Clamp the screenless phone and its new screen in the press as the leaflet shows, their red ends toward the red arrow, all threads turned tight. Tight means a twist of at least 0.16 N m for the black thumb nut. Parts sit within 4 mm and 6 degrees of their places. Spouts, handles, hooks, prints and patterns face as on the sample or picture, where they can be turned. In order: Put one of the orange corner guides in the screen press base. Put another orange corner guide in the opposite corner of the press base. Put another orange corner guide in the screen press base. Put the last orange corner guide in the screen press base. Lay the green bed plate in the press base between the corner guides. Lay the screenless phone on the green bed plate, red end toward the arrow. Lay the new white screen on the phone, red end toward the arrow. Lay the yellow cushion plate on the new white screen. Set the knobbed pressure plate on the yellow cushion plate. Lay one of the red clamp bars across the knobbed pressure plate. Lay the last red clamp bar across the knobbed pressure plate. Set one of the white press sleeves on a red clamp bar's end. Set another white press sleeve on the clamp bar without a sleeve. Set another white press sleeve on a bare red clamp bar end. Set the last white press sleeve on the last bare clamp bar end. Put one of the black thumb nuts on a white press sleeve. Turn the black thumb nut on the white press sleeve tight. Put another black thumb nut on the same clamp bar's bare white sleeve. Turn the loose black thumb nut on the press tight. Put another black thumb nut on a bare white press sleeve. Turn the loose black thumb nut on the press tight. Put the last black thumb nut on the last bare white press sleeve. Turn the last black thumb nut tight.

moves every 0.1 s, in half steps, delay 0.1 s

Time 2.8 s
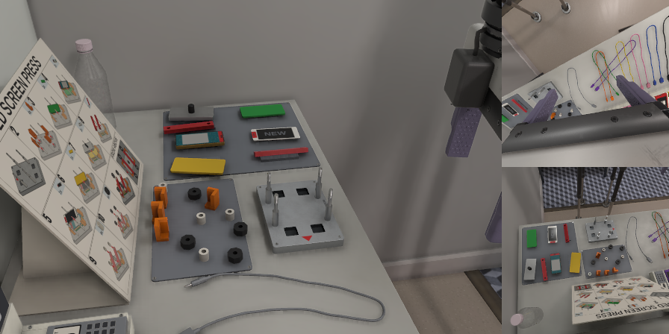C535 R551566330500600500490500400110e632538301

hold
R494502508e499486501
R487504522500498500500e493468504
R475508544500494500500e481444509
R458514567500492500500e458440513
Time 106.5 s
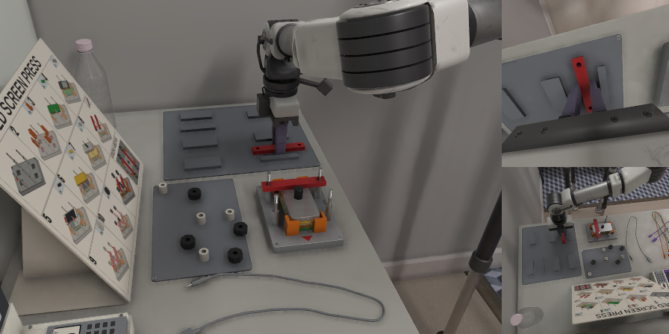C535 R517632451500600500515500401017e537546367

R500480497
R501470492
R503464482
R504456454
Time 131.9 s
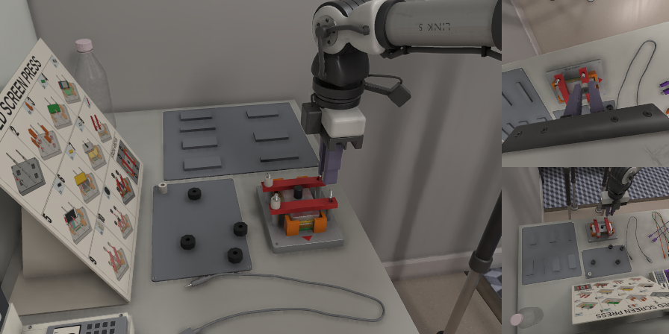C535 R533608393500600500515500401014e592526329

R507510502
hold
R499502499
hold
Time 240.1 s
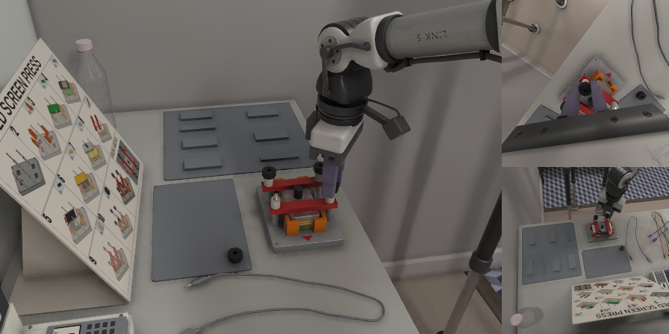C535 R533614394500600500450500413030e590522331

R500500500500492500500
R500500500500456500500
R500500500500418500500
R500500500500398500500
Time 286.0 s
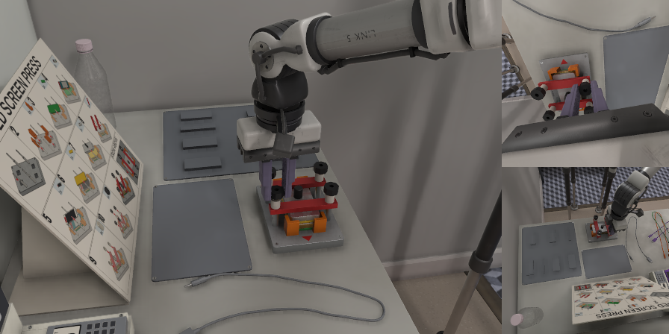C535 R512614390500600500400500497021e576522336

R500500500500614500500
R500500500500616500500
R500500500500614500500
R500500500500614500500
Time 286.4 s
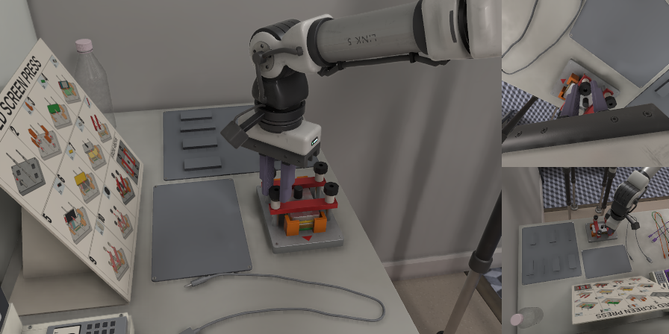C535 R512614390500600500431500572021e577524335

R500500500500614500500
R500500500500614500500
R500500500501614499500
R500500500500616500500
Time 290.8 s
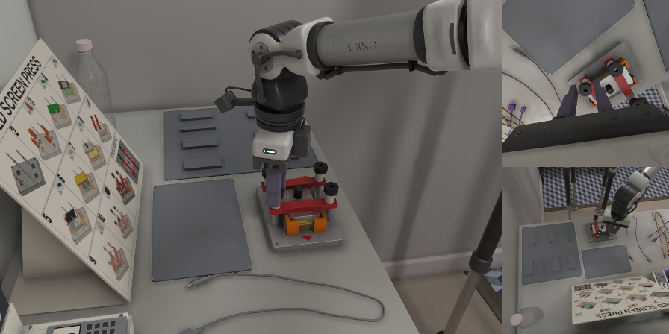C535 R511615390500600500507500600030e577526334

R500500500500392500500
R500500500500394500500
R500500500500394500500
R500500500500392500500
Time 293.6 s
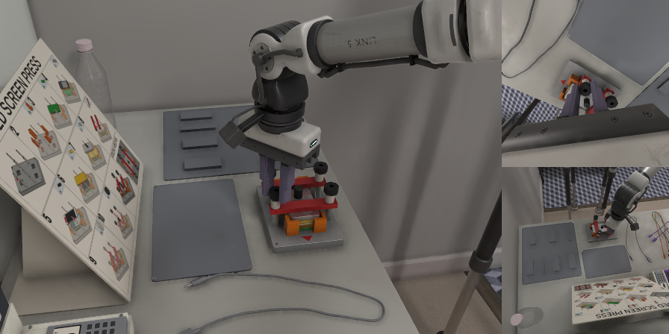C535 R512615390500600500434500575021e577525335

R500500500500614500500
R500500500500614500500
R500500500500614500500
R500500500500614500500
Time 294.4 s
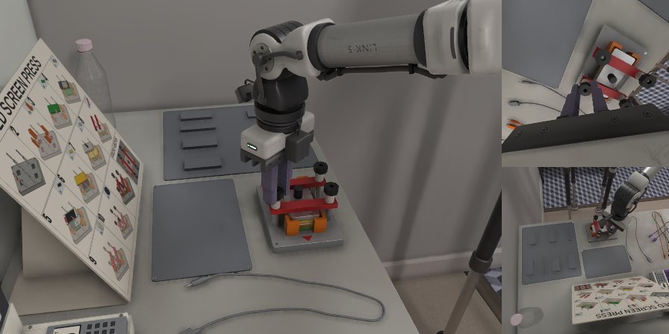C535 R512615390500600500581500558021e577528334

R500500500500614500500
R500500500500614500500e504512496
R500500500500614500500
R500500500500614500500
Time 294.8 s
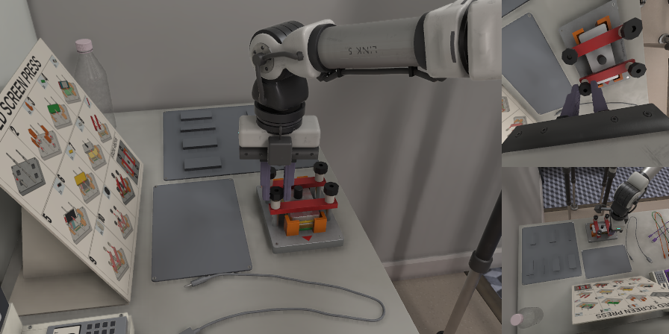C535 R512615390500600500598500478021e578530333

R500500500500614500500
R500500500500614500500
R500500500500614500500
R500500500500614500500
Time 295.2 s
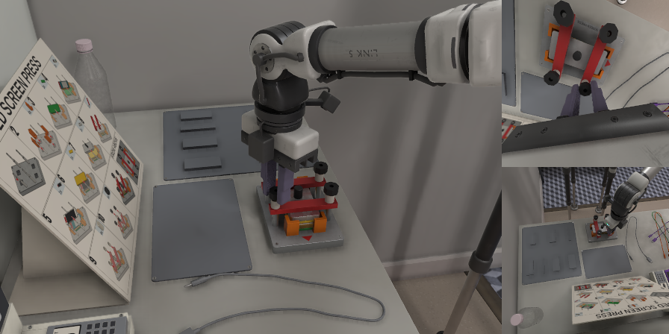C535 R512615390500600500549500413021e578531333

R500500500500614500500
R500500500500608500510
R500500500500568500509
R500500500500526500500
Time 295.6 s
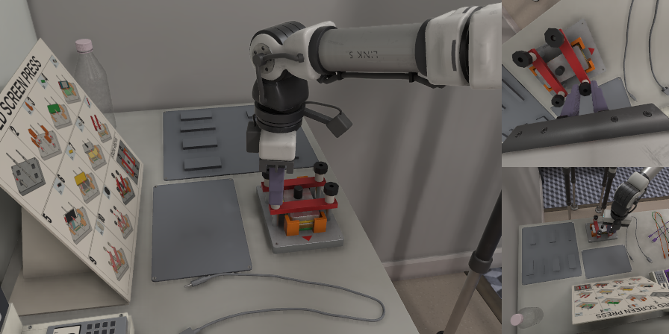C535 R512615390500600500474500404024e578531333

hold
R500500500500492500500
R500500500500456500500
R500500500500418500500
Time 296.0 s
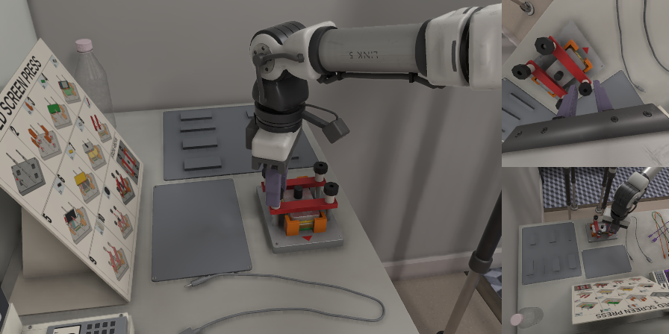C535 R511615390499600500474500403030e578531333

R500500500500398500500
R500500500500392500500e500500500
R500500500501392499500
R500500500501392499500
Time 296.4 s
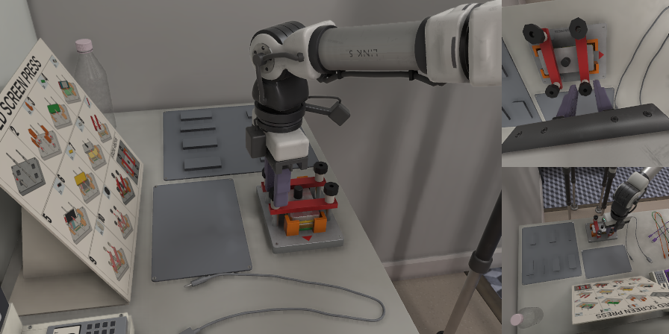C535 R511615390500600500555500416030e578531333

R500500500500392500500
R500500500500394500500
R500500500500394500500
R500500500500392500500e500498500
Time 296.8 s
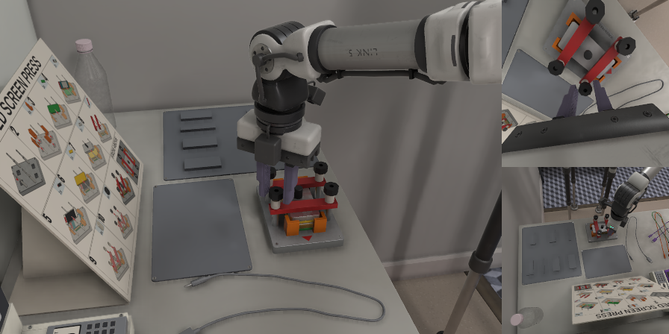C535 R512615390500600500595500470030e578529333

R499500501500392500500
R500500500500392500500
R500500500500394500500
R500500500500394500500
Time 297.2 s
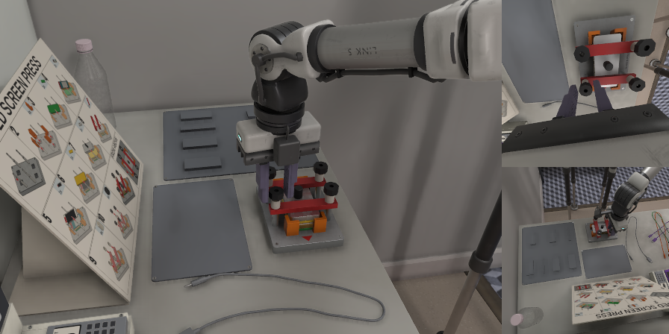C535 R511615390500600500588500547030e578528334

R500500500500392500500e500498500
R500500500500392500500
R500500500500394500500
R500500500500394500500
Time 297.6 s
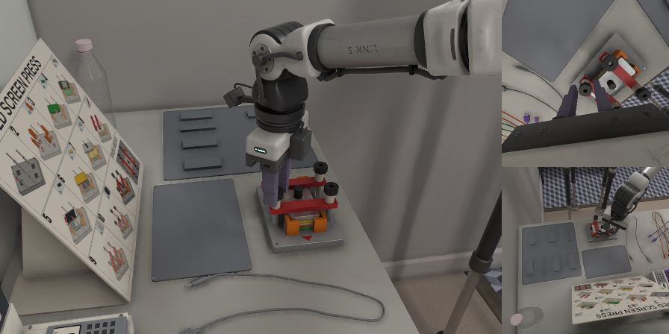C535 R511615390500600500530500595030e577527334

R500500500500392500500
R500500500500392500500
R500500500500392500500
R500500500500394500500e499496501
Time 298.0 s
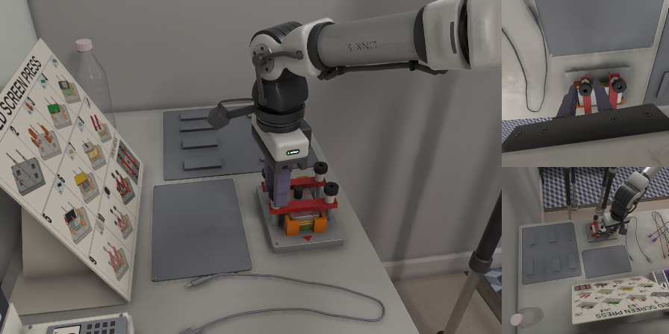C535 R511615390500600500454499589030e577525335

R500500500500394500500
R500500500500392500500
R500500500500392500500
R500500500500392500500
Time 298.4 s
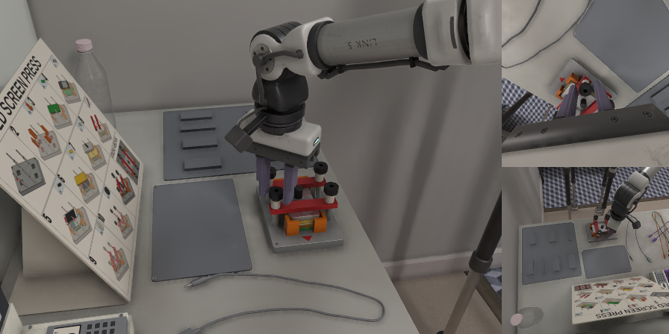C535 R511615390499600500405499530030e577524335

R500500500500394500500
R500500500500400500500
R500500500501436499500
hold
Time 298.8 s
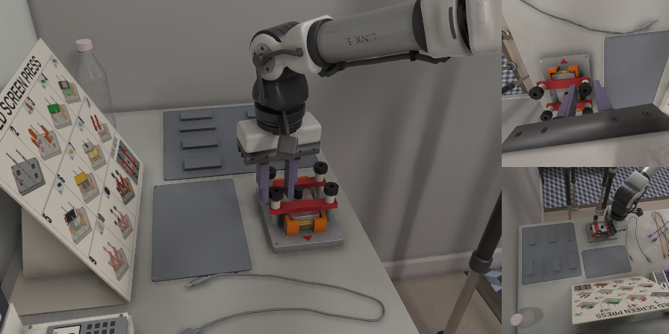C535 R511615390499600500409500458030e576521336

R500500500500496500500
R500500500500500500485
hold
R500500500
hold
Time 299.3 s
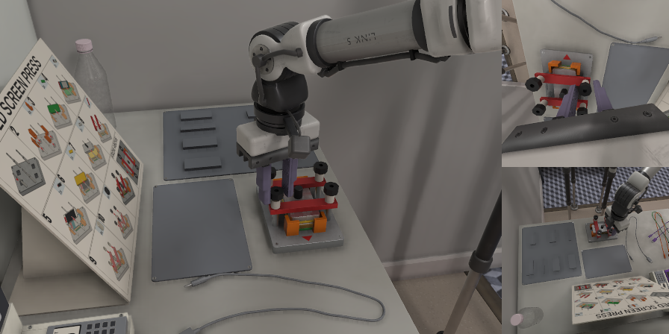C535 R511615390500600501411500454030e576522336

hold
hold
hold
hold
R500500500499546501490
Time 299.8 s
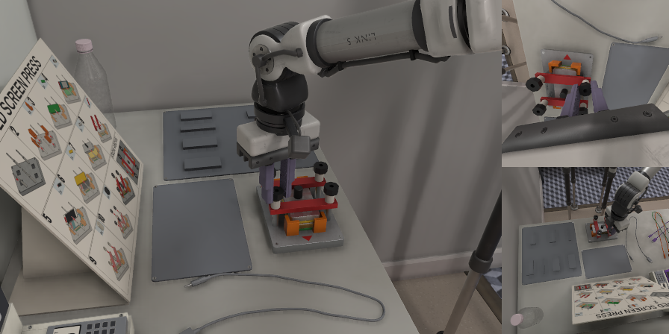C535 R512615390500600501411500455021e576522336

R500500500499594501500e502514496
R500500500500612500500
R500500500500614500500
R500500500500614500500
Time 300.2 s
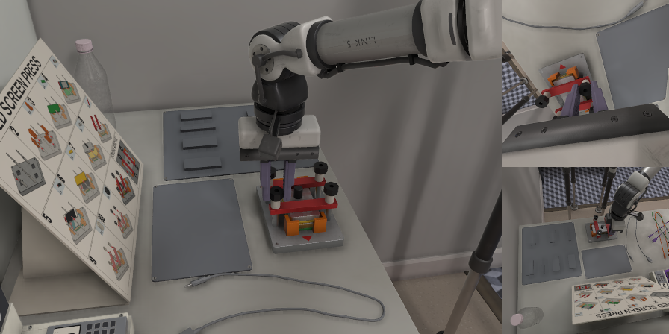C535 R512615390500600500401500516021e576524335

R500500500500614500500
R500500500501614501500
R500500500501614501500
R500500500500614500500
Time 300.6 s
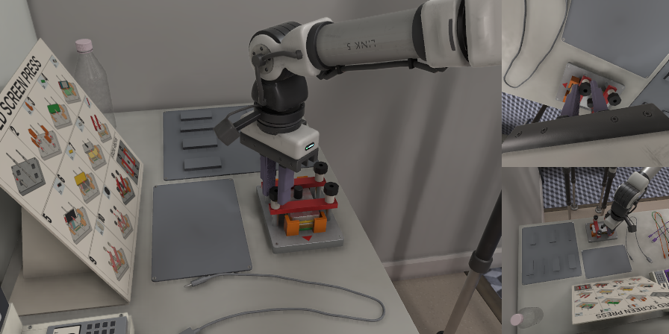C535 R512615390500600500446500584021e577526335

R500500500500616500500
R500500500500616500500
R500500500500614500500
R500500500500614500500
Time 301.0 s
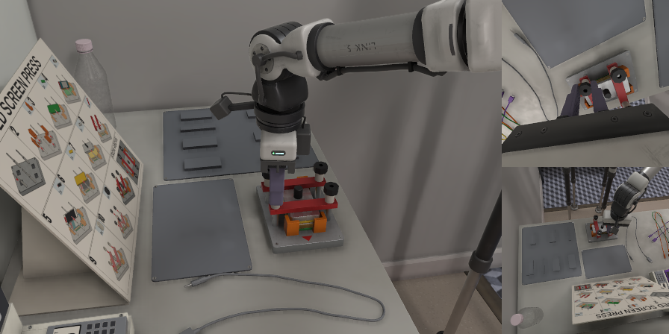C535 R511615390500600500527500596021e577527334

R500500500500614500500e502516496
R500500500501614499500
R500500500501614499500
R500500500500614500500
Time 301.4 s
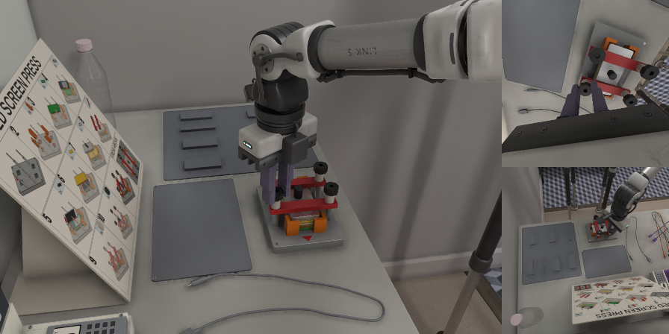C535 R512615390500600500589500545021e578529333

R500500500500614500500
R500500500500614500500
R500500500500614500500
R500500500500614500500
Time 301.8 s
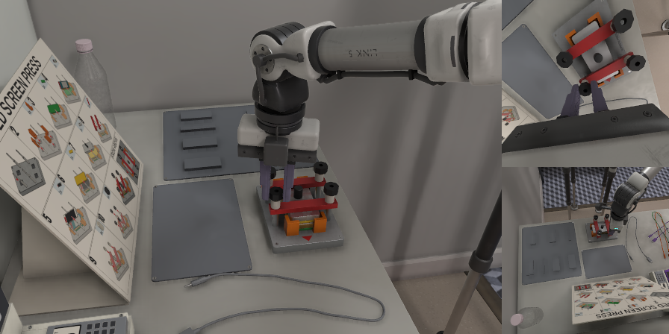C535 R512615390499600500593501464021e578530333

R500500500500616500500
R500500500500616500500
R500500500500614500500e501510499
R500500500500614500500
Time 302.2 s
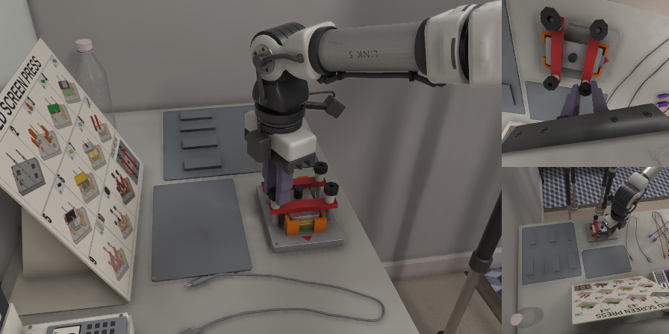C535 R512615390500600500535500406021e578531333

R500500500500606500510
R500500500500568500509
R500500500500526500500
hold
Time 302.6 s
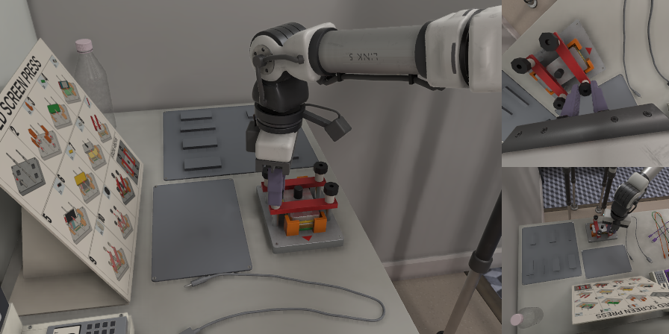C535 R512615390500600500475500403024e578532333

hold
hold
R500500500500492500500
R500500500500456500500
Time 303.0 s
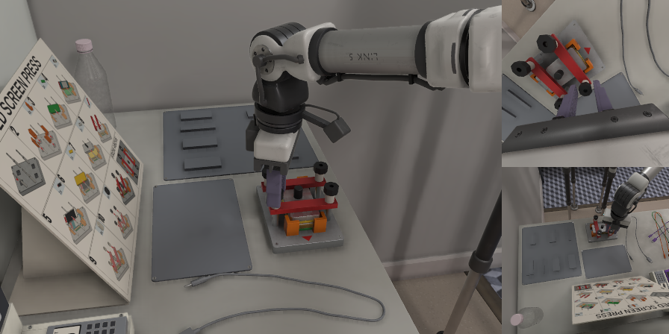C535 R512615390500600500480500402030e578532333

R500500500500418500500
R500500500500398500500
R500500500500394500500
R500500500500392500500
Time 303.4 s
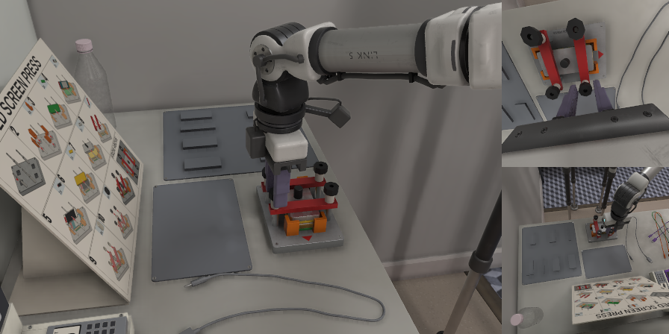C535 R512615390499600500542500409030e578531333

R500500500500392500500
R500498500500392500500e501500499
R499498501501392499500
R500500500501394499500
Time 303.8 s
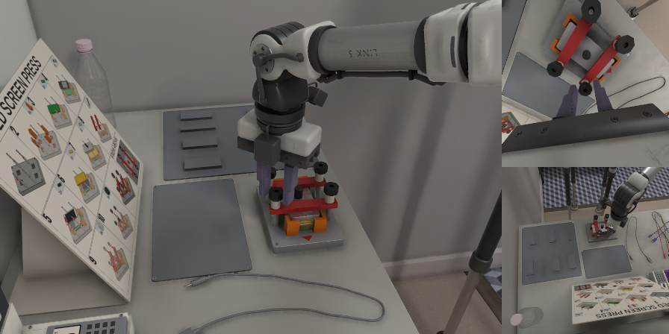C535 R511615390500600500594500467030e578530333

R500502500500394500500
R500500500500392500500
R500500500500392500500
R500500500500394500500
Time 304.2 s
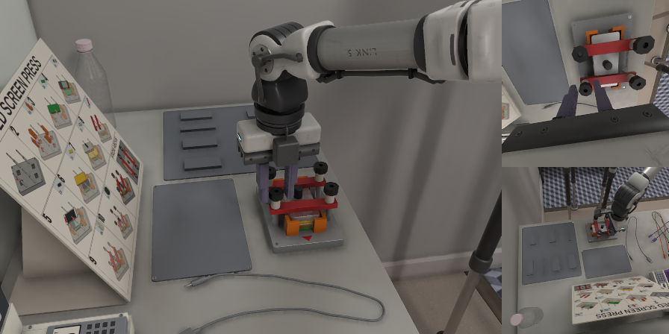C535 R511615390500600501590500543030e578529334

R500500500500394500500
R500500500500392500500e500498500
R500500500500392500500
R500500500500392500500
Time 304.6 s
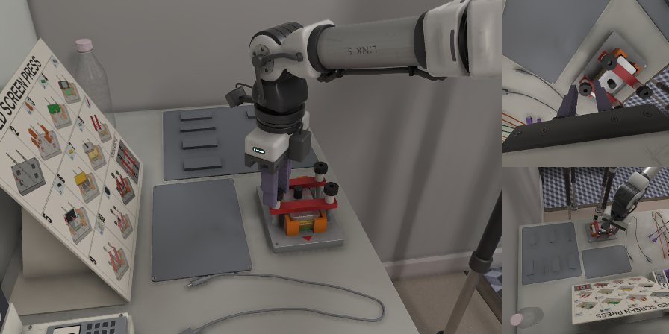C535 R511615390500600501534499594030e577528334

R500500500499394499500
R500500500499394499500
R500500500500392500500
R500500500500392500500
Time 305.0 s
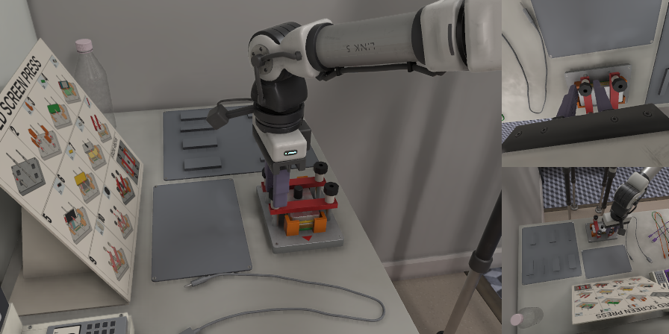C535 R511615390500600500457500590030e577526334

R500500500500392500500e499500501
R500500500500394500500
R500500500500400500500
R500500500500436500500
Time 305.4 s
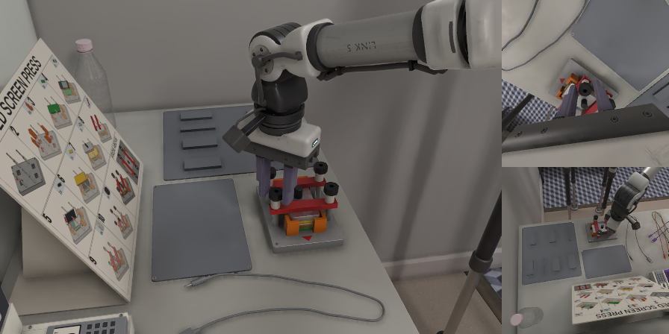C535 R511615390500600501406500535030e577525335

R500500500500476500500
hold
R500500500500500500485
hold
hold
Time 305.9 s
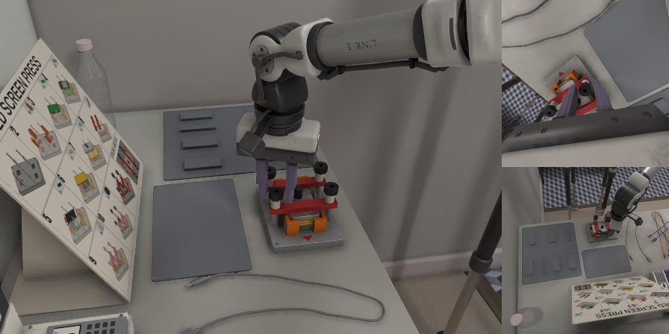C535 R511615390500600501403500525026e577525335

hold
hold
hold
hold
R500500500500500500490
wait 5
R500500500500546500500
R500500500500592500500
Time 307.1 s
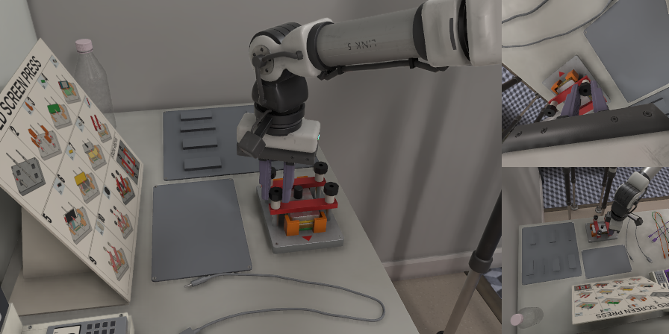C535 R512615390500600501404500528021e577525335

R500500500500612500500
R500500500500612500500
R500500500500614500500
R500500500500614500500
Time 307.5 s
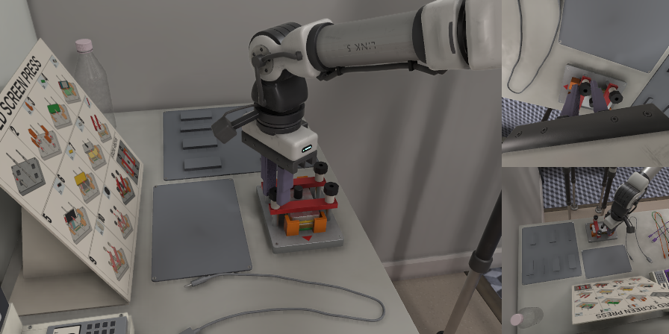C535 R511615390500600500454500589021e577526334

R500500500500612500500
R500500500500612500500
R500500500501614501500
R500500500501614501500
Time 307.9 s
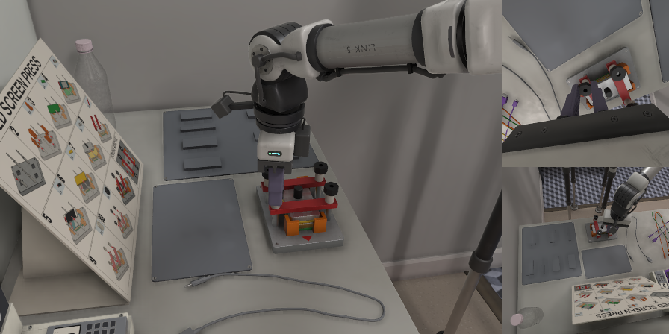C535 R511615390500600500544500590021e577528334

R500500500500612500500e504510496
R500500500500612500500
R500500500500614500500
R500500500500614500500
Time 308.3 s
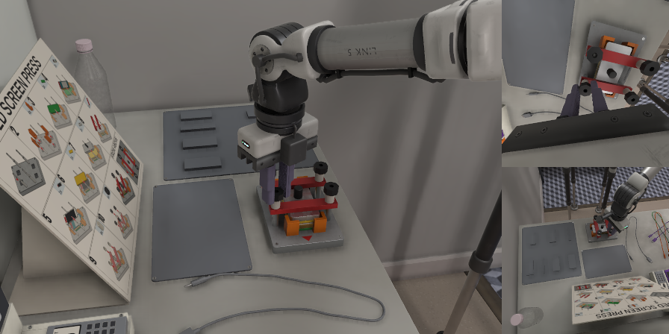C535 R512615390500600500592500538021e577529334

R500500500500612500500
R500500500500612500500
R500500500500614500500
R500500500500614500500
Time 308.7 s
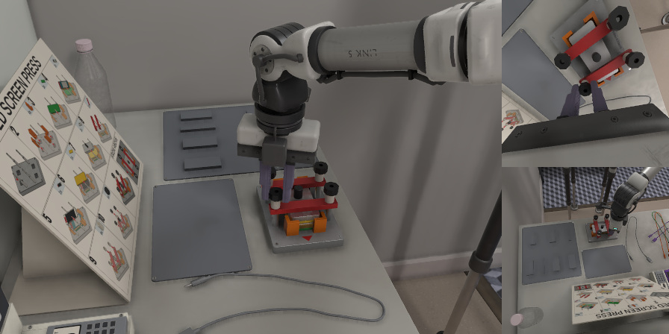C535 R512615390500600500591500458021e578530333

R500500500500612500500
R500500500500612500500
R500500500500614500500
R500500500500614500500
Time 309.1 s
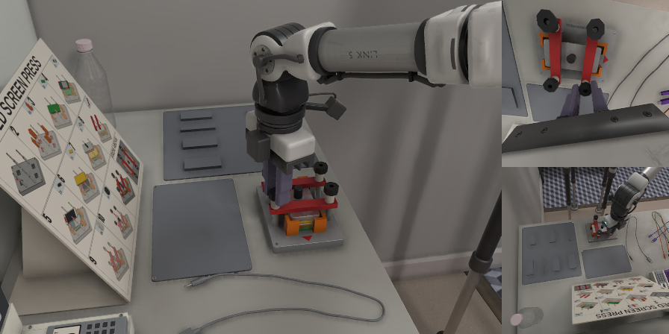C535 R512615390500600500531500405021e578531333

R500500500500612500500
R500500500500604500510
R499500501500568500509
hold
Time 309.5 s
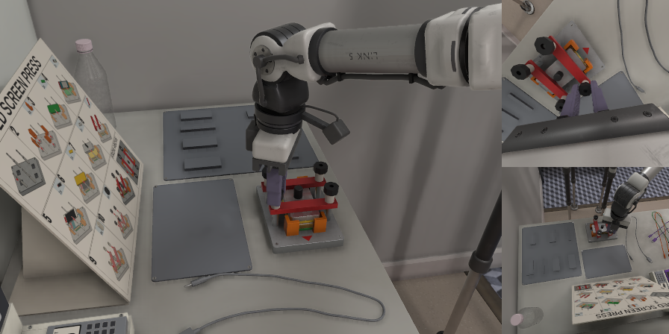C535 R512615390500600500456500410021e578531333

R499500501500504500500
hold
hold
R501500499500492500500e503504497
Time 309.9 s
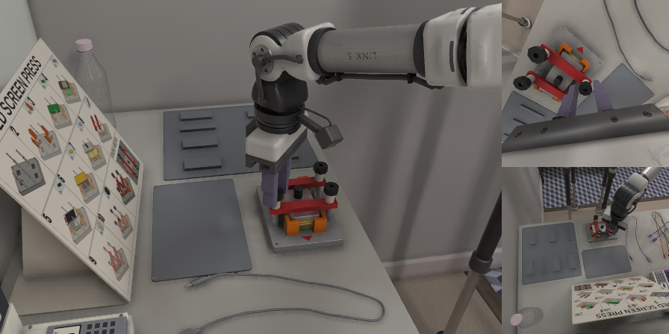C535 R511615390500600500452500413030e578531333

R501500499500456500500e501506499
R500500500500418500500
R500500500500398500500
R500500500500394500500
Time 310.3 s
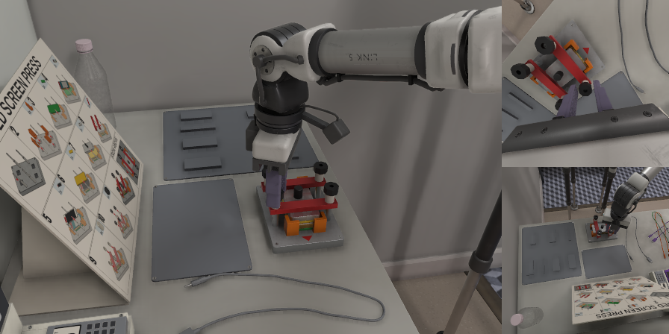C535 R511615390500600500490500401030e578532333

R500500500500392500500
R500500500500392500500
R500500500500392500500
R500500500500400500500
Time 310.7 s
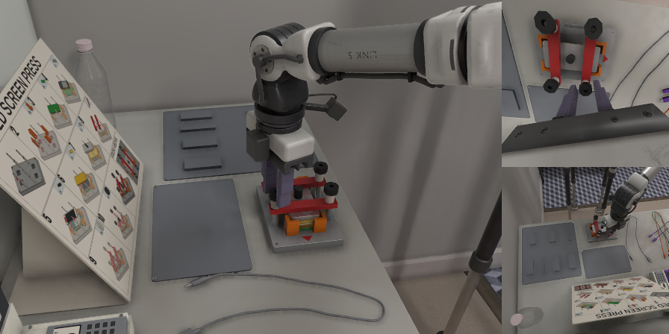C535 R512615390500600500563500422030e578530333

R500500500500436500500
hold
hold
R500500500500500500485
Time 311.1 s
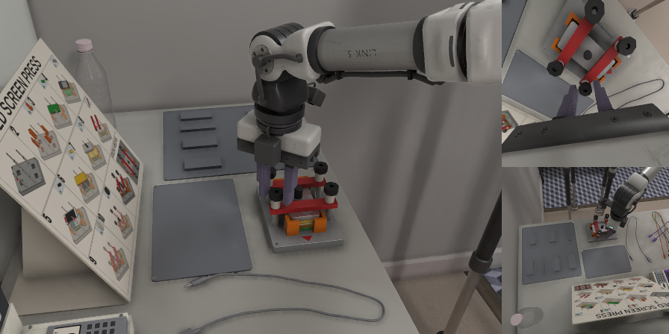C535 R512615390500600500587500452030e577530333

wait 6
R500500500500500500490
hold
hold
hold
hold
hold
R500500500500502500500
R500500500500508500500
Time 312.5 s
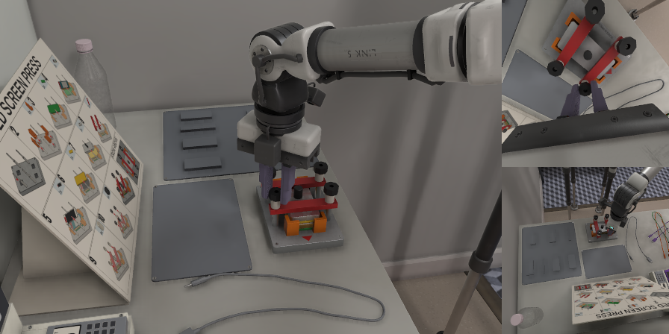C535 R512615390500600500588500452021e577530333

R500500500501538499500
R500500500501568499500
R500500500500574500500
R500500500500566500500
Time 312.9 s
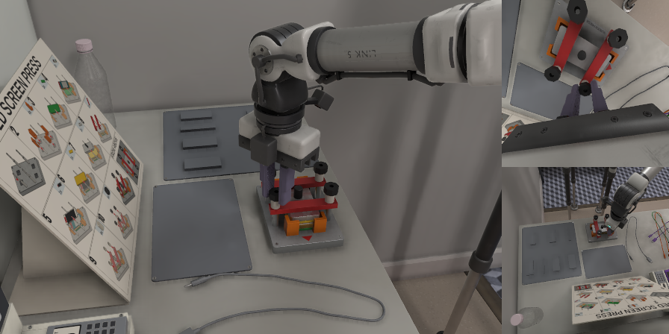C535 R512615390500600500567500426021e577530333

R500500500500550500500
R500500500500536500500
R500500500500522500500
hold
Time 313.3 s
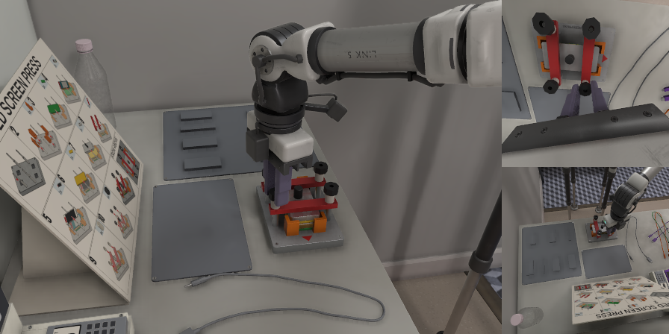C535 R512615390500600500541500409021e578530333

hold
R500500500500502500511
hold
hold
